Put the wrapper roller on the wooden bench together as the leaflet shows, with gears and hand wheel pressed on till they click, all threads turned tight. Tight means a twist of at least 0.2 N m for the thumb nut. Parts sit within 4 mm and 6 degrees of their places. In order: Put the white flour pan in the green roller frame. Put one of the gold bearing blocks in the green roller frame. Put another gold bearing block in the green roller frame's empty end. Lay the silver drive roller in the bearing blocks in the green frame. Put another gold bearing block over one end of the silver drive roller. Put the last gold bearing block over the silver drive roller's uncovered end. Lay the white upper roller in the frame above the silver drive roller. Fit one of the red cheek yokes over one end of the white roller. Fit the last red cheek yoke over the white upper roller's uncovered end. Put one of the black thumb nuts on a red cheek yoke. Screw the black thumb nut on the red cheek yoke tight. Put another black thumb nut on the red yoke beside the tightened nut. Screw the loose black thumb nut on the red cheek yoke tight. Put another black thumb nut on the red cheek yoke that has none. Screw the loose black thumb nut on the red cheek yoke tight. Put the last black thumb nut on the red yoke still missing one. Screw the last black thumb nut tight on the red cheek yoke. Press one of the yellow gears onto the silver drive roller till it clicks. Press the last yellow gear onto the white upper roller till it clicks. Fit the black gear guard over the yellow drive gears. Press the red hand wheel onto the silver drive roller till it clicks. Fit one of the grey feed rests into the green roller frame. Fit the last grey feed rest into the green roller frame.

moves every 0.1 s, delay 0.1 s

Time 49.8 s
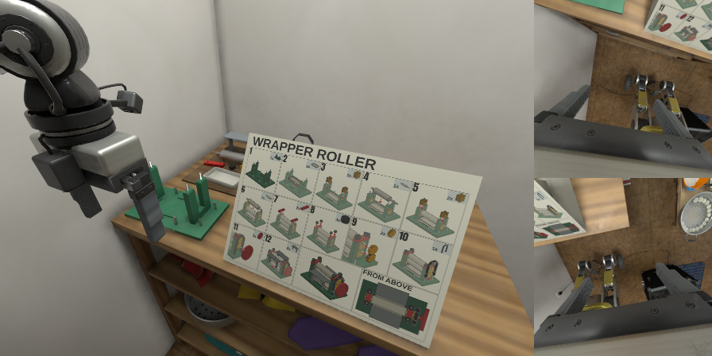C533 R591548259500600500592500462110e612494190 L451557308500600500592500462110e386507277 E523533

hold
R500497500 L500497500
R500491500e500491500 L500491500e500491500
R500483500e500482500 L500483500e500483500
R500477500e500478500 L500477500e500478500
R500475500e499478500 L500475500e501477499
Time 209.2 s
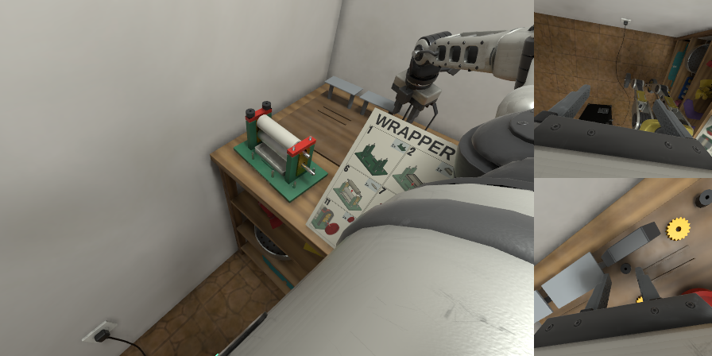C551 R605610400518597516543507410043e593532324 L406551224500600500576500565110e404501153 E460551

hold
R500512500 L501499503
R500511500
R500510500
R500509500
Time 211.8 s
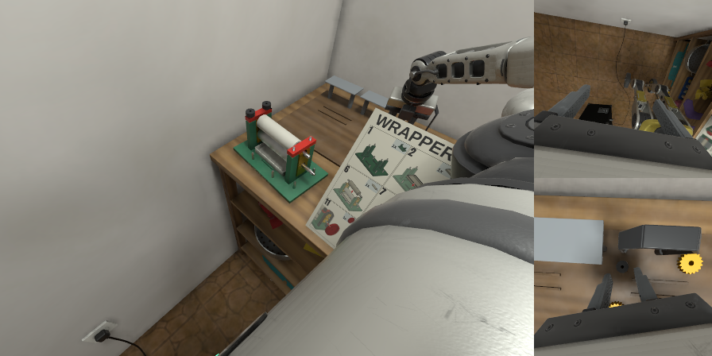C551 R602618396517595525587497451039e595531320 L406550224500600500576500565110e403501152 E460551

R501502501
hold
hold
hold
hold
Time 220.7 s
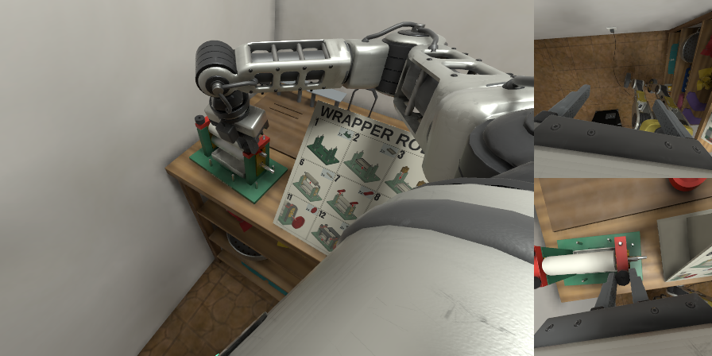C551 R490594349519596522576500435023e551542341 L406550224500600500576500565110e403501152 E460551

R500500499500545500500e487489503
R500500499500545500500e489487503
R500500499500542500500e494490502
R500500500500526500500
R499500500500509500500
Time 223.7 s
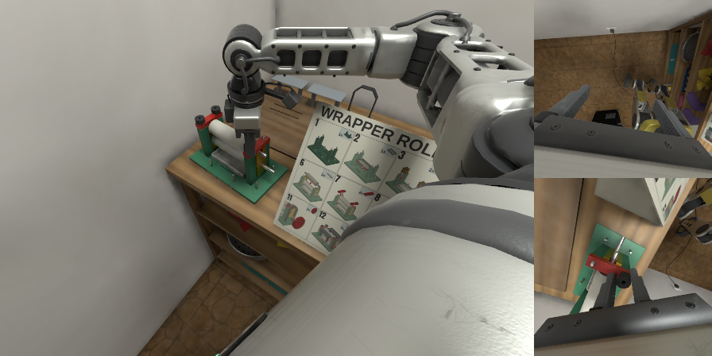C551 R492595349500600500502500400025e564538338 L406551224500600500576500565110e403501152 E460551

R481500504
R477500501e479499506
R486500497
R503500495
R519500497
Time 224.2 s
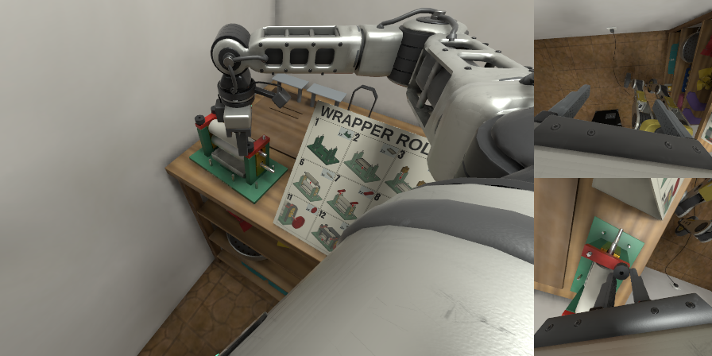C551 R487595349500600500502500400025e559538340 L406550224500600500576500564110e404501152 E460551

R523500499
R514500503
R497501505
R480501504
R477501501
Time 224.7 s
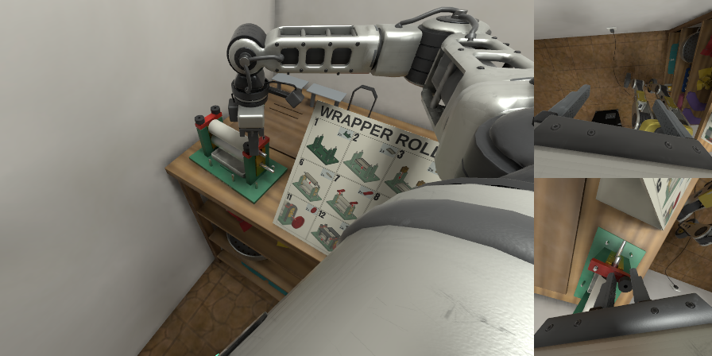C551 R491595350500600500503499400026e560538340 L406550224500600500576500565110e403501152 E460551

R486500497
R503500495
R519500496
R523500499
R514500503
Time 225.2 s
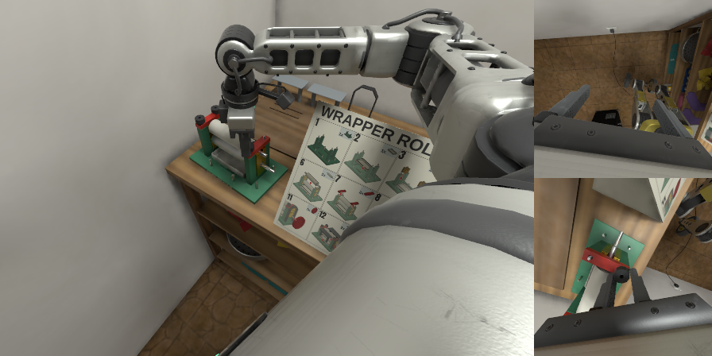C551 R490595349500600501502501400026e562538339 L406550224500600500576500564110e404501152 E460551

R499500504
R482500504
R477500501
R486500498
R503500495
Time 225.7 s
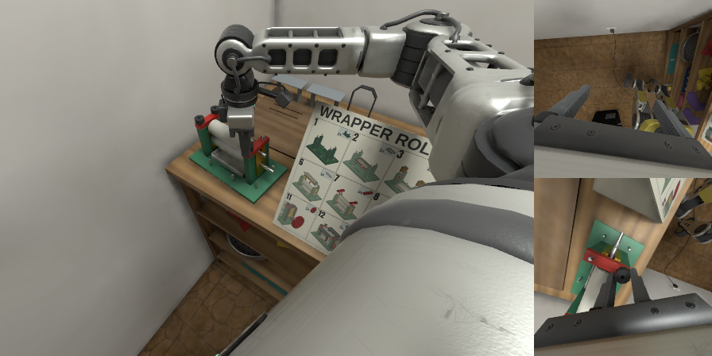C551 R487596349500600500502500400025e558538340 L406550224500600500576500565110e403501152 E460551

R519500496
R523500499
R514500503
R497500505
R480501504
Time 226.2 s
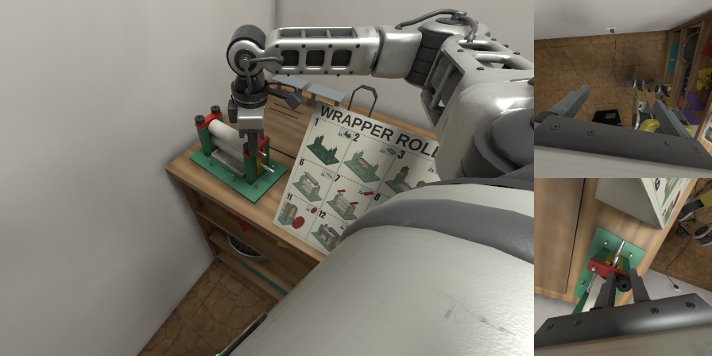C551 R493596350500600500502500400025e563538339 L406550224500600500576500565110e403501152 E460551

R477500504
R486500504
R495500504501500501500
hold
R500500503
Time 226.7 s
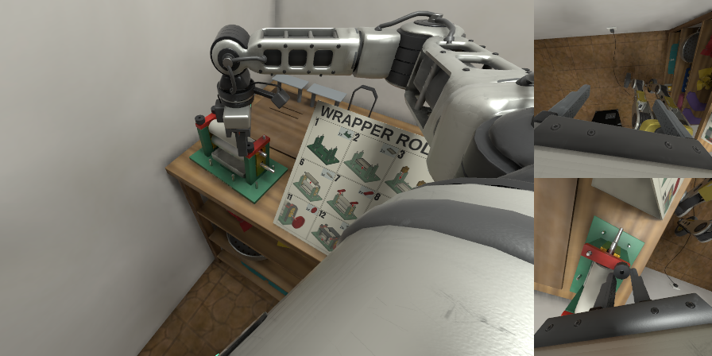C551 R486596350500600499503499400025e558539340 L406550224500600500576500565110e403501152 E460551

R500500502
R500500498
R503500495
R514500495
R523500498
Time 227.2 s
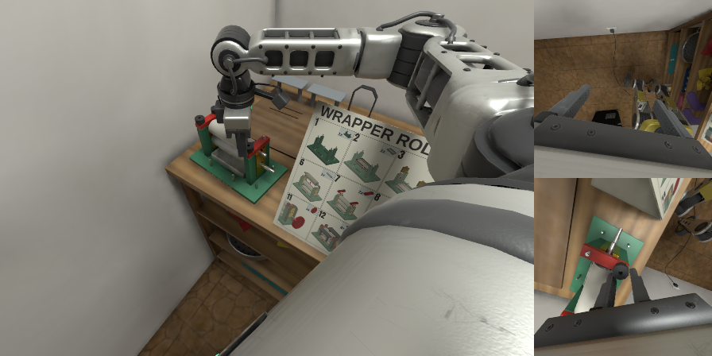C551 R487596348500600501502501400025e561538339 L406550224500600500576500565110e403501152 E460551

R518500502
R506500504
R487500505
R476500502
R481500499
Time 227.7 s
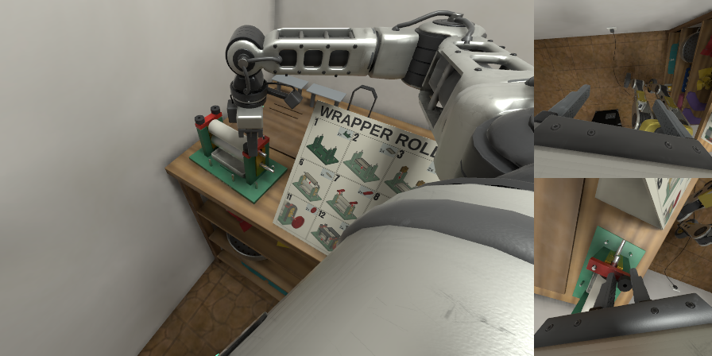C551 R489596350500600499503499400025e559539340 L406550224500600500576500565110e403501152 E460551

R495499496
R513499496
R524500498
R518500502e516495496
R504500504e502496500
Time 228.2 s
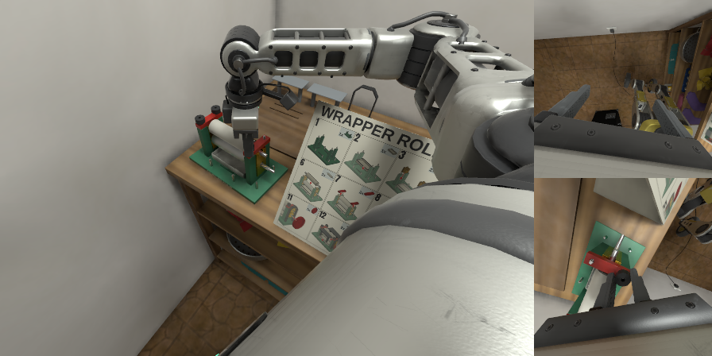C551 R492596349500600500502501400025e564538338 L406550224500600500576500564110e403501152 E460551

R486500505
R476500502
R482500499
R495500496
R513500496
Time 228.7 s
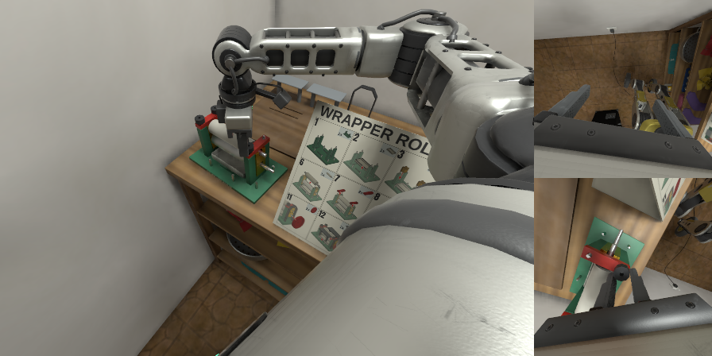C551 R487596349500600500503500400025e559538340 L406550224500600500576500565110e403501152 E460551

R524500498
R519500501
R505500504
R486500505
R476501502
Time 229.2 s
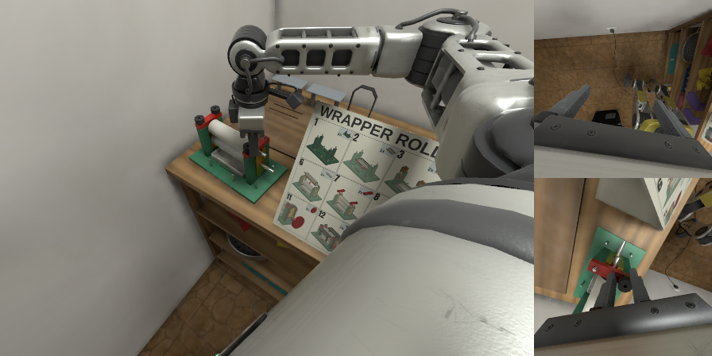C551 R492596350500600500503500400026e562538339 L406550224500600500576500565110e403501152 E460551

R482500499
R495500496
R513500495
R524500498
R519501501
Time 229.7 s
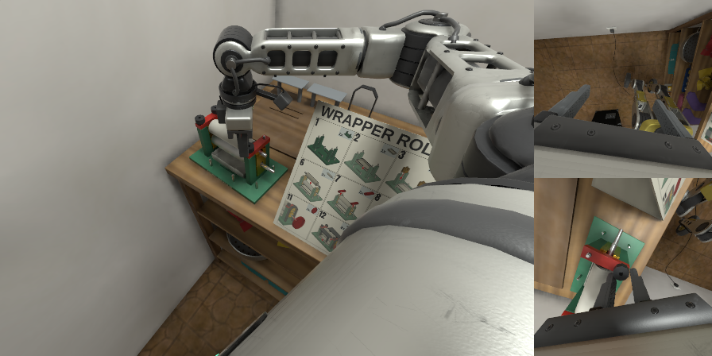C551 R490596349500600501502501400025e563538339 L406550224500600500576500564110e404501152 E460551

R504501504
R486500505
R476500502
R482500499
R495500496
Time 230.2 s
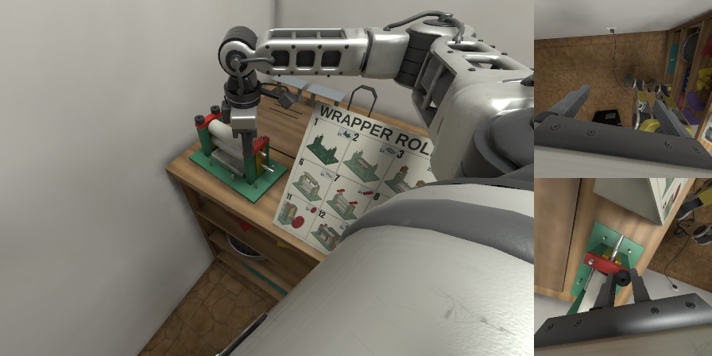C551 R487596349500600500503500400025e558539340 L406550224500600500576500565110e403501152 E460551

R513500495
R524500498
R518500502
R505500504
R489500504
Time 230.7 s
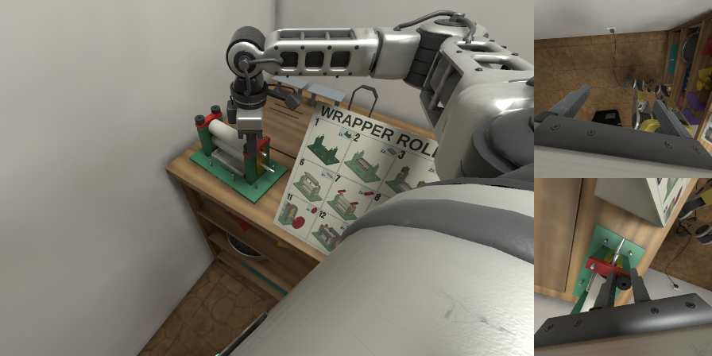C551 R492596349499600500503500400025e564538339 L406550224500600500576500565110e403501152 E460551

R479500503
R488500502
R502499500
R507499500
hold
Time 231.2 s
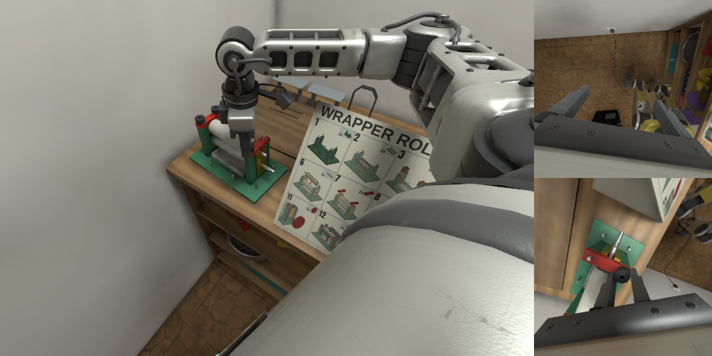C551 R489596349500600500502500400025e561539339 L406550224500600500576500564110e403501152 E460551

hold
R500500500500500500492
hold
hold
R500500500500500500490
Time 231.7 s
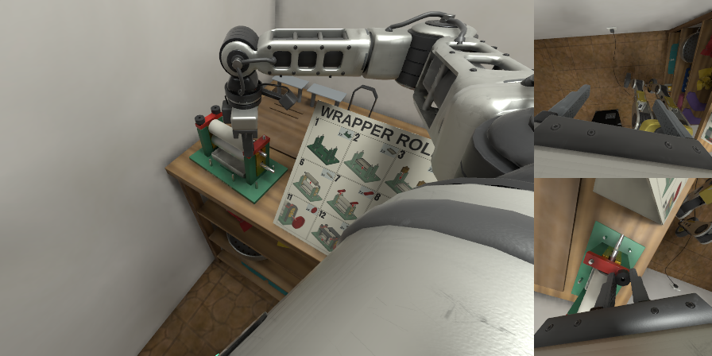C551 R490596349500600500503500400023e561539339 L406550224500600500576500565110e403501152 E460551

hold
R500500500500505500500
R500500500500513500500
R500500500500519500500e501497500
R500500500500521500500
R500500500500518500500
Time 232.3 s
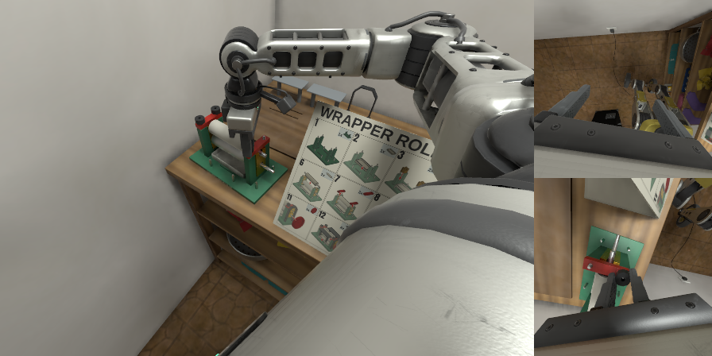C551 R490597349500600500480500402023e561538339 L406551224500600500576500565110e403501152 E460551

R500500500500497500500 L500500500
R500500500500491500500
hold
hold
hold
R500500500500506500500
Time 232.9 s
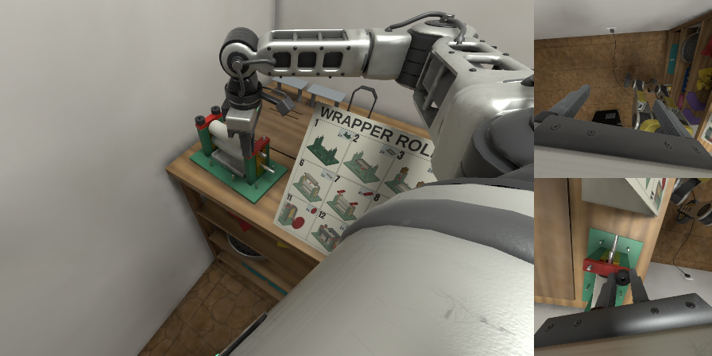C551 R490597349500600500482500402023e561539339 L406551224500600500576500565110e403501152 E460551

R500500500500512500500
R500500500500515500500
R500500500500515500500
R500500500500510500500
hold
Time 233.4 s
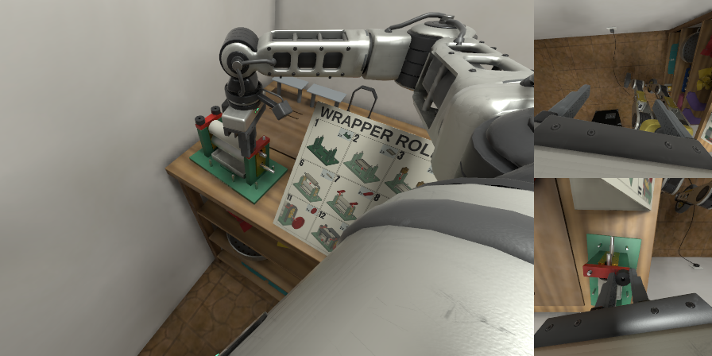C551 R490597349500600500464500407023e561539339 L406551224500600500576500565110e403501152 E460551

hold
R500500500500501500513
R500500500500500500500
hold
R500498500
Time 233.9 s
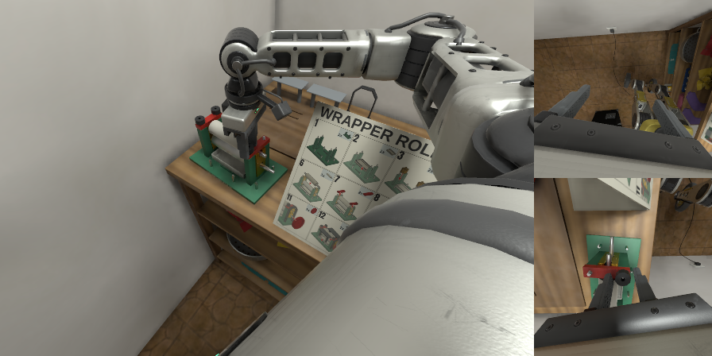C551 R490597349500600500464500407036e561539339 L406551224500600500576500565110e403501152 E460551

R500488500
R503479502500501500500
R515481512501507499500
R529489523501514499500
R540500531502520499500
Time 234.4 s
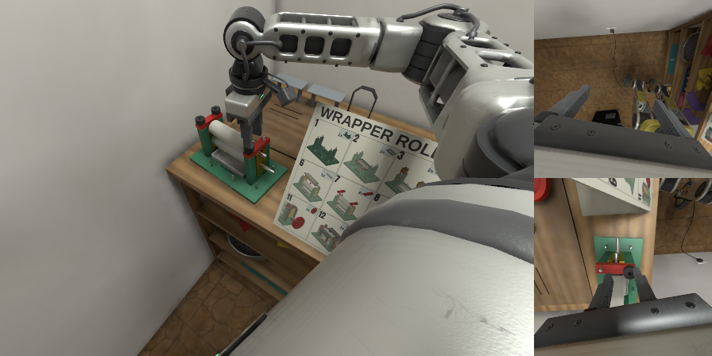C551 R496589354501600501454501411036e566536338 L406551224500600500576500565110e403501152 E460551

R547510534503523498500
R551515534503524498500
R552516533503525499500
R554516531504525499500
R554516530504524499500
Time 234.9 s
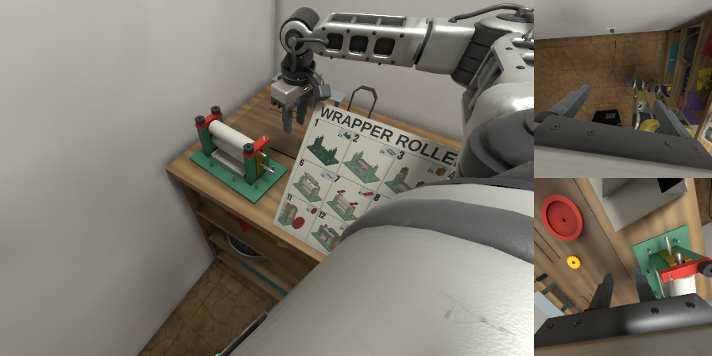C551 R523596372504600505420507441036e582534331 L406551224500600500576500565110e403501152 E460551

R555515528504524500500
R556515525505525500500
R557516523505525500500
R557516521505524500500
R557515519505524500500
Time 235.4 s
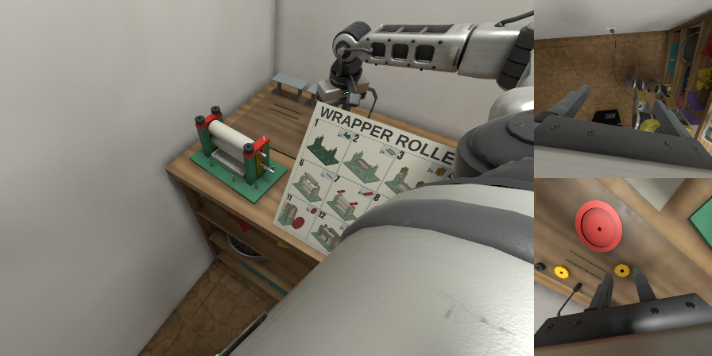C551 R554605386508599511402510484036e591532324 L406551224500600500576500565110e403501152 E460551

R558515518505525501500
R559515516505525501500
R560516513505524501500
R560516511506524501500
R559515509506523502500
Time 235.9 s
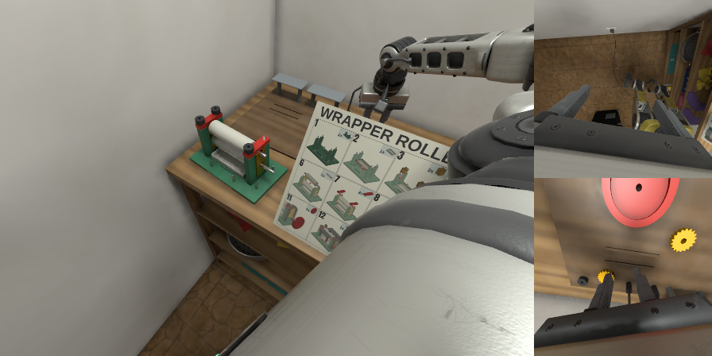C551 R586613394512598515405507530036e594531321 L406551224500600500576500565110e403501152 E460551

R557513507505522502500
R552512505505520501500
R540510503504515501500
R528507502503510501500
R514503501502505500500
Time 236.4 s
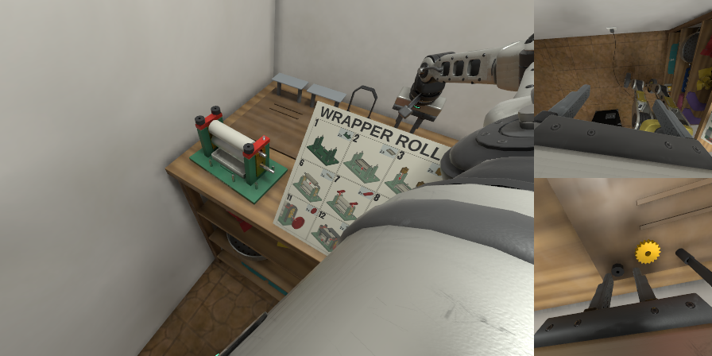C551 R611619396514597519420500560036e593534322 L406551224500600500576500565110e403501152 E460551

R504501500
hold
R500500500500500500500
hold
hold
R499509500500501500508
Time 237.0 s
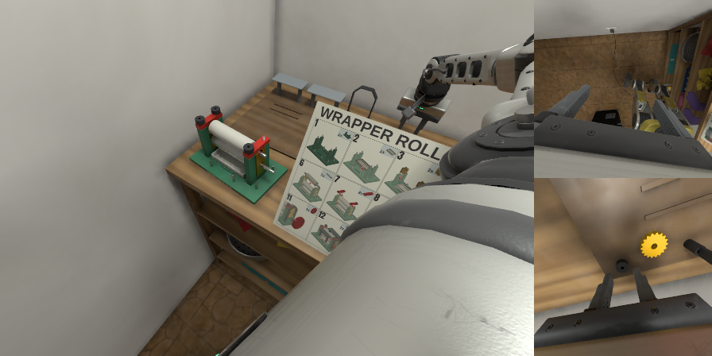C551 R612620396515597519421500561036e593534322 L406551224500600500576500565110e403501152 E460551

R498517500499502500500
R499518499
R500514499500501500500
R500507500
R500502500
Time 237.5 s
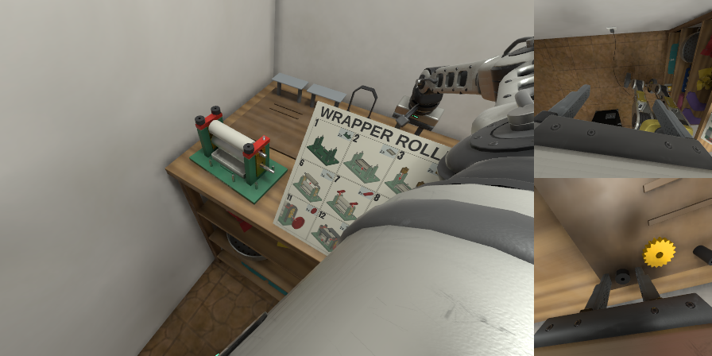C551 R612627396515597518422500563044e590539324 L406551224500600500576500565110e403501152 E460551

hold
R500500500
R500500500500500500474
hold
R499501500
hold
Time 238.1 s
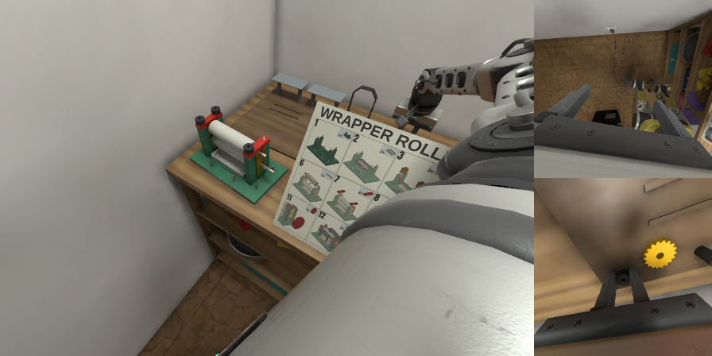C551 R612627396515597519422500563024e590539324 L406551224500600500576500565110e403501152 E460551

hold
R499501500499500500492
R499499500
R499492500500500500500
R499484500500498500500
R490478497498489499500
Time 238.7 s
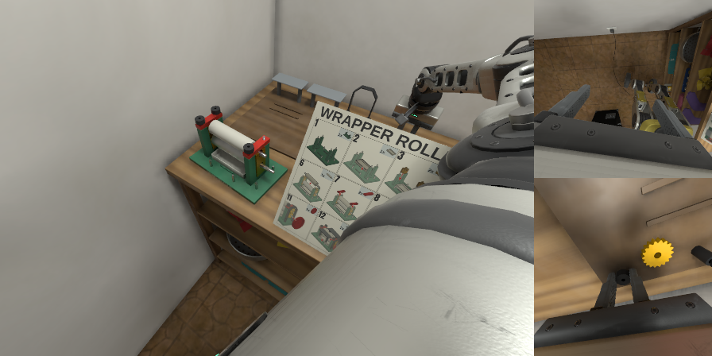C551 R611624396515597518421501562024e591537323 L406551224500600500576500565110e403501152 E460551

R478476493494478497500
R466479490491468495500
R459484488490460495500
R456487487489457496500
R456488487489457497500
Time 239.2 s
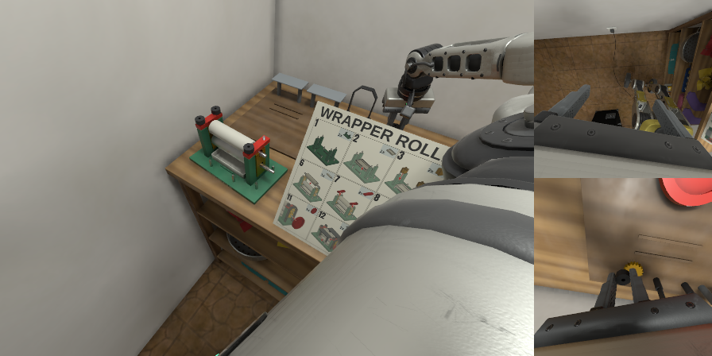C551 R593613391514598512401513504024e596530319 L406551224500600500576500565110e403501152 E460551

R455488488489456497500
R455488488489456498500
R455488487490456499500
R455488487490456500500
R455488487490456500500
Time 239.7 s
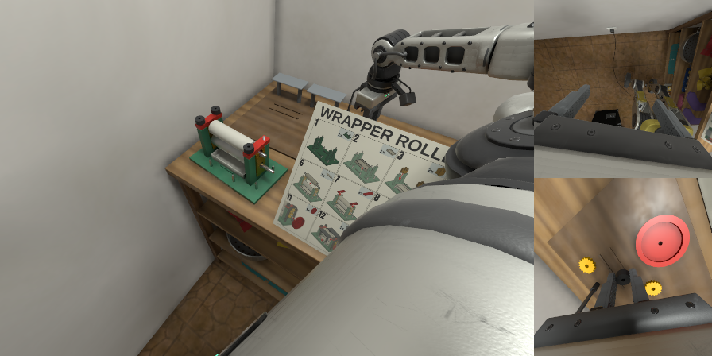C551 R569607384511599503432510427024e594531321 L406551224500600500576500565110e403501152 E460551

R455488488490456501500
R456488487490455502500
R456488487491455503500
R455488487491456504500
R455488488491456505500e481505514
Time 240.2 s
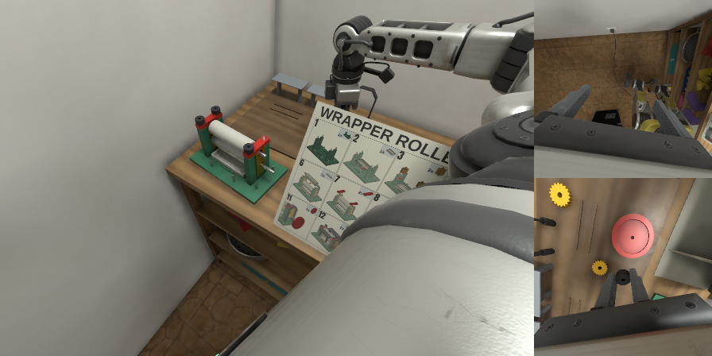C551 R544600377509599494509493401024e587535327 L406551224500600500576500565110e403501152 E460551

R455488488491456505500e478504515
R456487487492456506500e477504515
R456488487492456507500
R456487487492456508500
R456488487492456508500
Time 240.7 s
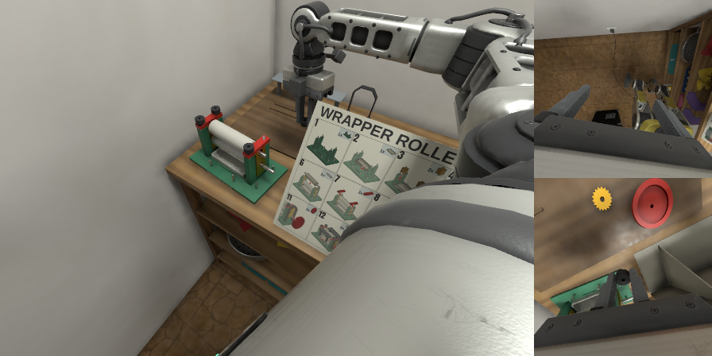C551 R520593370506599485580486442024e574537335 L406551224500600500576500564110e403501152 E460551

R456488487493457509500
R459491488494459510500
R463495490494464509500
R473503493496474507500
R483509495498483505500
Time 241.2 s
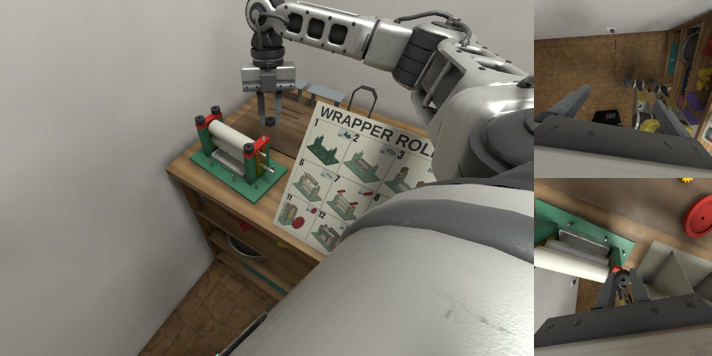C551 R500589364504597477600498508024e560540340 L406551224500600500576500565110e403501152 E460551

R492508497499492503500
hold
R500500500500500500500
hold
R501500499
R502501494500500499500
R503503489
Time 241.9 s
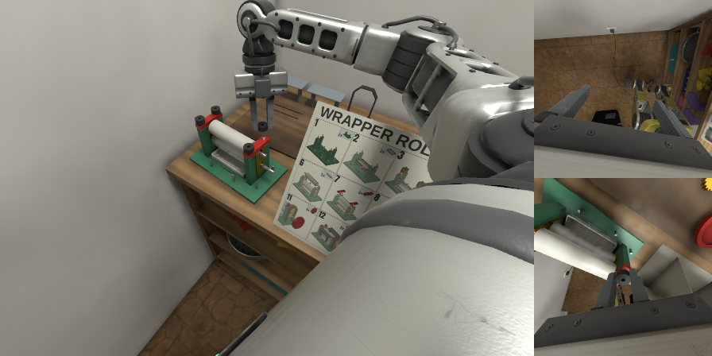C551 R498591363503597477599500515024e559541340 L406551224500600500576500565110e403501152 E460551

R503504491
R501504497499501500500
R500504500499506500500
R500504500500512500500
R500503500500521500500
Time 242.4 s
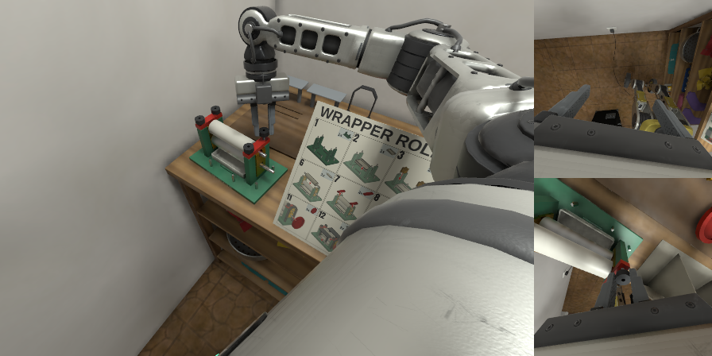C551 R499594360503597476600500509024e561542339 L406551224500600500576500565110e403501152 E460551

R500503500500530500500
R500503500500540500500
R500502500500546500500
R500501501500548500504
R500501501500547500500
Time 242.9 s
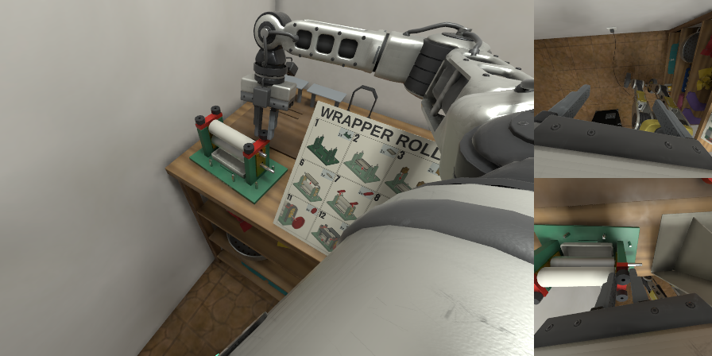C551 R498595360487597479583499444023e570541336 L406551224500600500576500565110e403501152 E460551

R500501501500546500500
R500501501500545500500e517492493
R500501501500545500500
R500501501500546500500
R500501501500546500500
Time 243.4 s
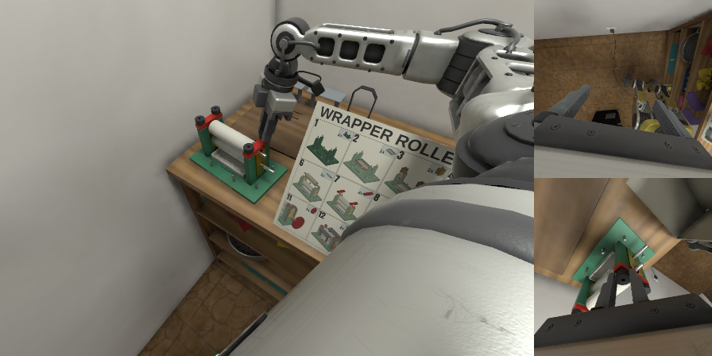C551 R498595360476597496513499401023e578539332 L406551224500600500576500565110e403501152 E460551

R500500501500542500500
R500500501500527500500
hold
hold
hold
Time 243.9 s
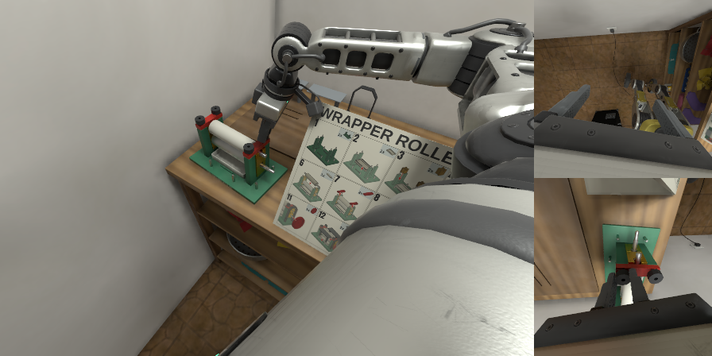C551 R498595360477597508464499407023e579539332 L406551224500600500576500565110e403501152 E460551

R500500501500500500510
hold
R500501501499500496500
R500501499496500490500
R500501499494500486500
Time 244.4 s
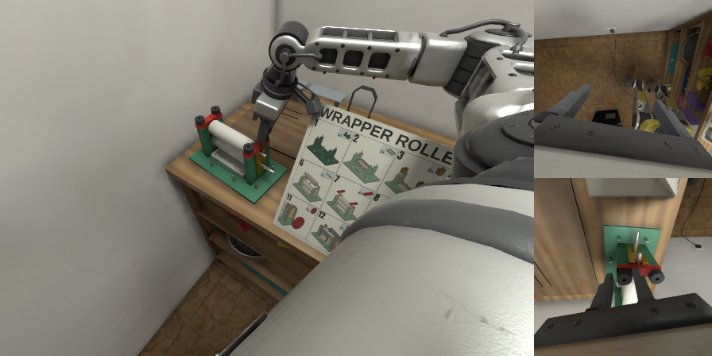C551 R498595360483598506464499407033e576540334 L406551224500600500576500565110e403501152 E460551

R500502500494500485492
R500501498496500488500
R499500496
R502500495
R508500493
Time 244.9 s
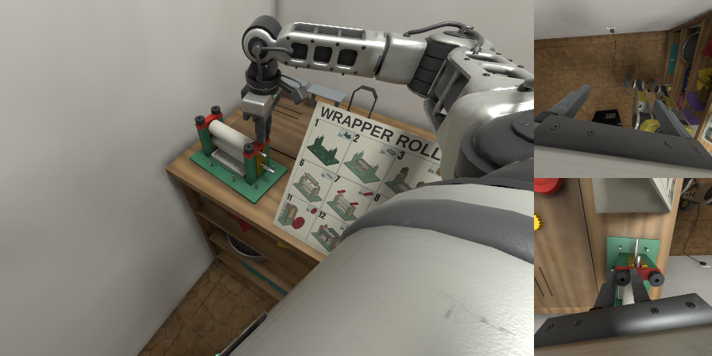C551 R499596359500600500463500407025e568541337 L406551224500600500576500565110e403501152 E460551

R511500495
R508500500
R497500507
R483501511499500500500
R479501510
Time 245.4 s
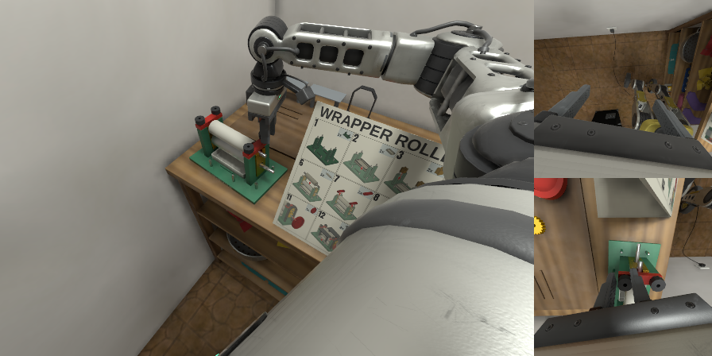C551 R498596360500600499464499407026e567542338 L406551224500600500576500565110e403501152 E460551

R486500504
R501500495
R517500489
R521500491
R514500498
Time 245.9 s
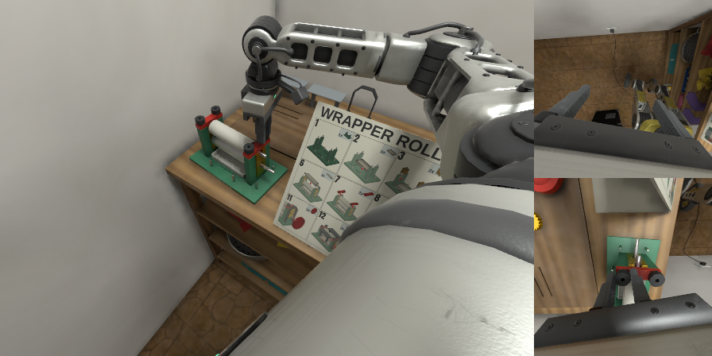C551 R500596359499600500464500407026e569541336 L406551224500600500576500565110e403501152 E460551

R501500505
R484500511
R479500510
R486500504
R501500495
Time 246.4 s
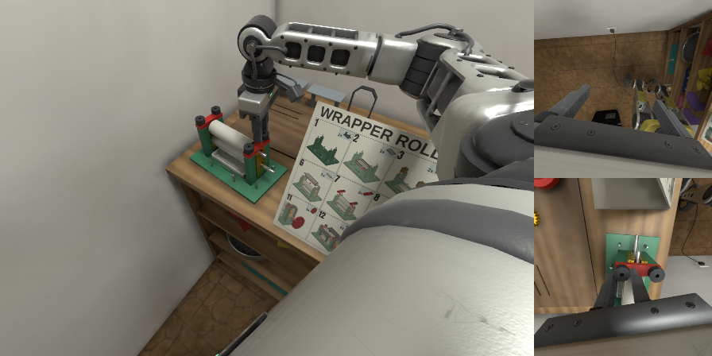C551 R496596361500600499464499407025e564542338 L406551224500600500576500565110e403501152 E460551

R517500489
R521500491
R514500498
R499500506
R483500511
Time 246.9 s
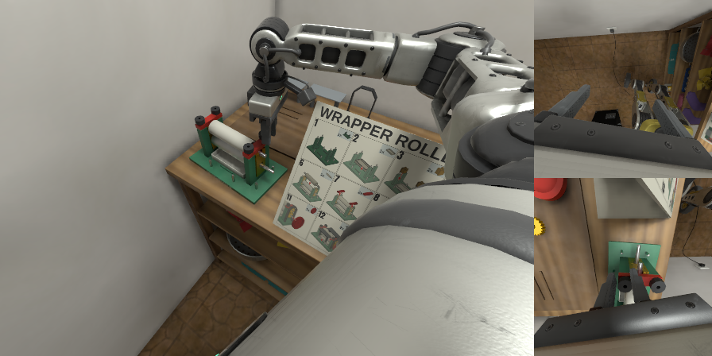C551 R501596359500600499464499407026e569541336 L406551224500600500576500565110e403501152 E460551

R479500510
R486500504
R501500495
R517500489
R522500491
